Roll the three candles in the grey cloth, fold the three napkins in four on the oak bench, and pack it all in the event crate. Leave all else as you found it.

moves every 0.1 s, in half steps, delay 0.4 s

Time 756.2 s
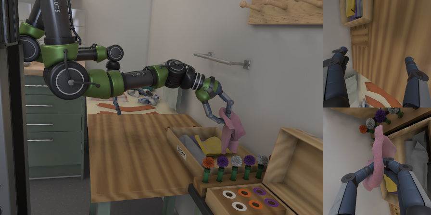C516 R562564456561577485421560489000t500493643i512509645m488509645e439535419 L474580534566575497425564483126t500575645i512426647m488426647e371527507

hold
hold
hold
hold
hold
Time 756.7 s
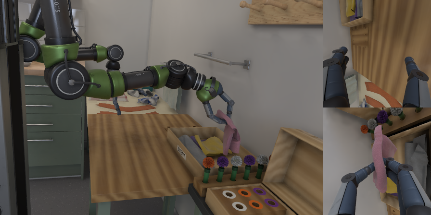C516 R562565456561577484421560486000t500493643i512508645m488509645e440535419 L474580534566575497425564483126t500575645i512426647m488426647e371527507

R496498500
hold
hold
hold
hold
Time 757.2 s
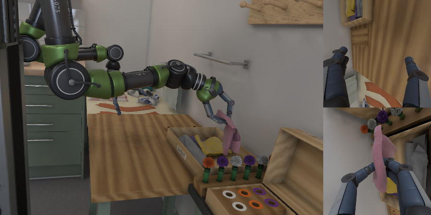C516 R562565456561577484421560486000t500493643i512508645m488509645e440535419 L474580534566575497425564483126t500575645i512426647m488426647e371527507

hold
hold
hold
hold
hold
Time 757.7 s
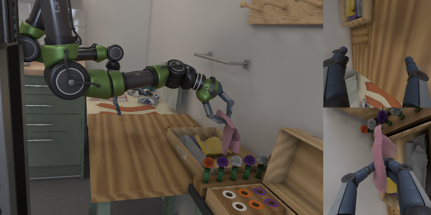C516 R562565456561577484421560486000t500493643i512508645m488509645e439535419 L474580534566575497425564483126t500575645i512426647m488426647e371527507

hold
hold
hold
hold
hold
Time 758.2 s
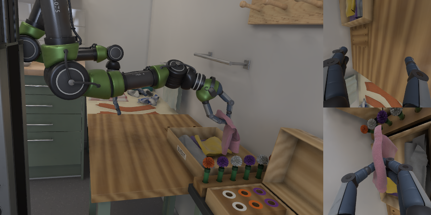C516 R562565456561577484421560486000t500493643i512508645m488509645e439535419 L474580534566575497425564483126t500575645i512426647m488426647e371527507

R504502500
R510504503
R520510506
R527516510
R532522513499498502500
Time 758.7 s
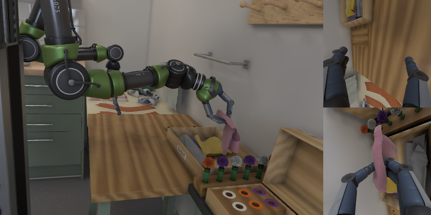C516 R562565456561577484421560486000t500493643i512508645m488509645e439535419 L474580534566575497425564483126t500575645i512426647m488426647e371527507

R535526514502498501500
R536530513
R534530509503498499500
R529534509503498499500
R528534508503498499500
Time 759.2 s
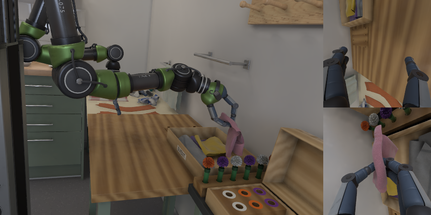C516 R568568458561578484421559485000t500493643i512508645m488509645e444534421 L474580534566575497425564483126t500575645i512426647m488426647e371527507

R528534508504498497500
R529532509
R531530510502500496500
R534528509502500496500
R534526509500500496500
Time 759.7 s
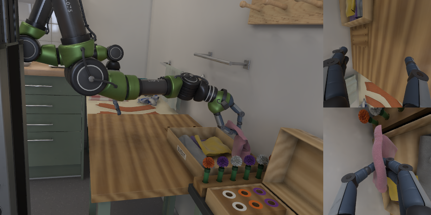C516 R575575461561578486421560485000t500493643i512508645m488509645e451532425 L474580534566575497425564483126t500575645i512426647m488426647e371527507

R530524507500500496500
R524522506
R516524504502500496500
R504524500
R492524498
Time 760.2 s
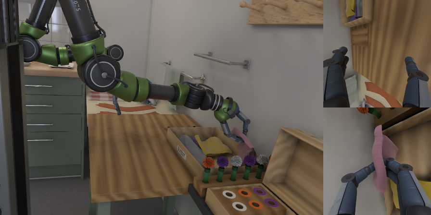C516 R583582463563576487423562486000t500493643i512508645m488509645e458530428 L474580534566575497425564483126t500575645i512426647m488426647e371527507

R482524495
R478524495
R476524494499500502500
R474526493498500504500
R474526493498500508500
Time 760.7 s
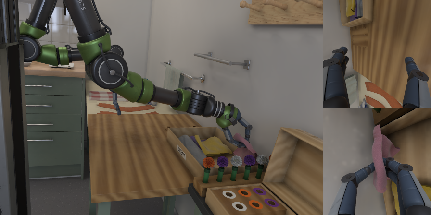C516 R585588463565575488424563486000t500493643i512508645m488509645e463528430 L474580534566575497425564483126t500575645i512426647m488426647e371527507

R474526493497500510500
R473524495499500511500
R473526495499500511500
R472526494499500511500
R474524493497500510500
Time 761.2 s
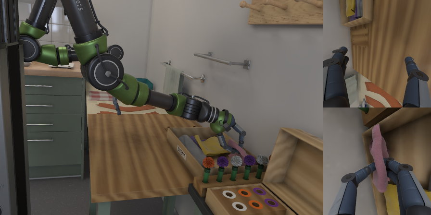C516 R580594462563577487422561486000t500493643i512508645m488509645e460529429 L474580534566575497425564483126t500575645i512426647m488426647e371527507

R474522493497500510500
R476520494497500510500
R476518494499500511500
R480514496499500511500
R484510496498500508500
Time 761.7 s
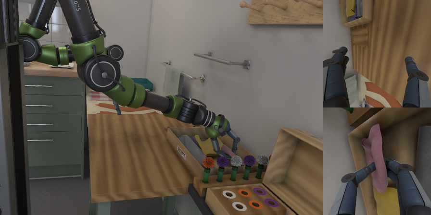C516 R574600461556581486418554485000t500493643i512508645m488509645e458530428 L474580534566575497425564483126t500575645i512426647m488426647e371527507

R488508498
R492504498498500504500
hold
hold
hold
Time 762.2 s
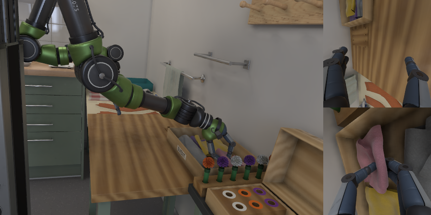C516 R570603460550585485414548484000t500493643i512508645m488509645e457530428 L474580534566575497425564483126t500575645i512426647m488426647e371527507

hold
R496500498
R494500499
R492498498
R492498498502500501500
R490498497
R490496497
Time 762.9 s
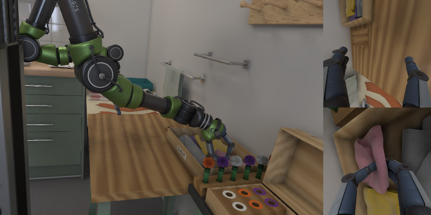C516 R569604460549585484413547484000t500493643i512508645m488509645e456530428 L474580534566575497425564483126t500575645i512426647m488426647e371527507

R488496498501500503500
R488496498500500504500
R489496499
R492494498498500504500
R492496498498500504500
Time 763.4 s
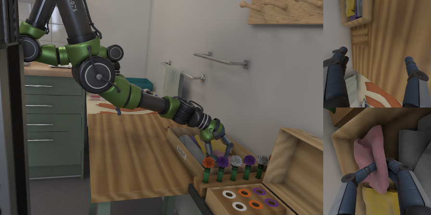C516 R567604460549586485413547484000t500493643i512508645m488509645e455531427 L474580534566575497425564483126t500575645i512426647m488426647e371527507

R495496497
hold
hold
R498498499
hold
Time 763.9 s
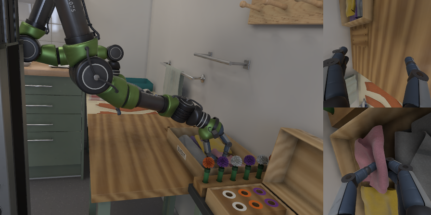C516 R566603459546587484412544484000t500493643i512508645m488509645e453532426 L474580534566575497425564483126t500575645i512426647m488426647e371527507

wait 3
Rt500509496i500493497m500492497
Rt500507497i500495498m500494498
R498498499t500506498m500495498
Rt500501500i500499500m500498499
R496496498t500493502i500505501m500504501
Rt500491502i500507501m500506501
Rt500491502m500507501
Rt500496501m500504501
Rt500496500i500503500m500504500
R497496501t500498500
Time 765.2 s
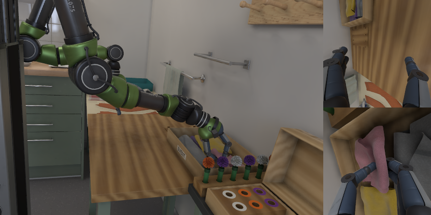C516 R565603459546587484411544484004t500490644i512511646m488510646e453532426 L474580534566575497425564483126t500575645i512426647m488426647e371527507

R496494500t500496500i500504500m500504500
R496492500
R495492497t500495500i500505500m500505500
R495490497
R495492497t500495500i500505500m500505500
R494490499t500497500
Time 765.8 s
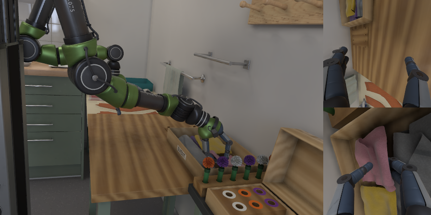C516 R565602459546587484411544484019t500481645i512517646m488518647e452532426 L474580534566575497425564483126t500575645i512426647m488426647e371527507

R492490498t500496500i500505500m500504500
R490488497m500503500
R488486496t500495500i500505500m500505500
R488480498
R484474496t500495500i500504500m500505500
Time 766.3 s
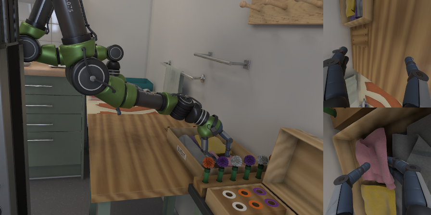C516 R564601459546587484411544484032t500475646i512523646m488524647e451532425 L474580534566575497425564483126t500575645i512426647m488426647e371527507

R480470496t500497500i500503500
R476464494t500496500i500504500m500504500
R474458493502500501500
R472454494503500499500t500497500i500504500m500503500
R472450494505500498500
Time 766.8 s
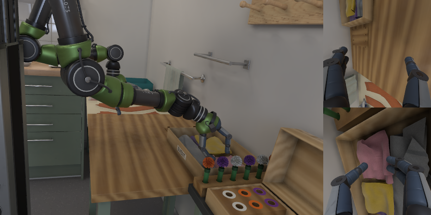C516 R562597458546587484412544484043t500469646i512529646m488529647e448533423 L474580534566575497425564483126t500575645i512426647m488426647e371527507

R471450496508502498500t500498500m500503500
R472450497508502498500m500502500
R475456496508502498500t500498500i500501500
R480464496506502497500i500501500
R486476497505502498500t500499500
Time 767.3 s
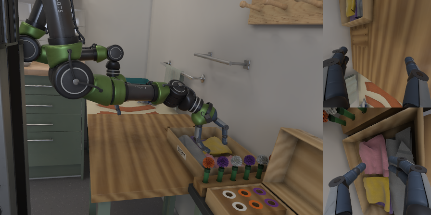C516 R556589457546587485412544484052t500465646i512534646m488534647e441534420 L474580534566575497425564483126t500575645i512426647m488426647e371527507

hold
hold
R498498499
hold
hold
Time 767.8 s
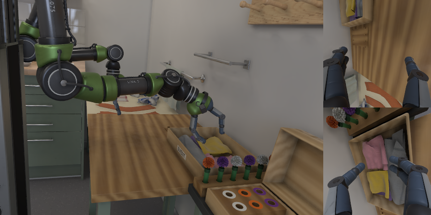C516 R552580457548587490412546488055t500463646i512535646m488535647e435535416 L474580534566575497425564483126t500575645i512426647m488426647e371527507

R502498501t500501500
R508500502t500503500i500498500m500498500
R516502504t500505499i500497500m500496499
R520504504501500503500t500503500m500497500
R527504505501498503500t500503500m500497500
R531506505500498504500t500508499i500494499m500494499
R533510506500498504500t500504500i500495500m500495500
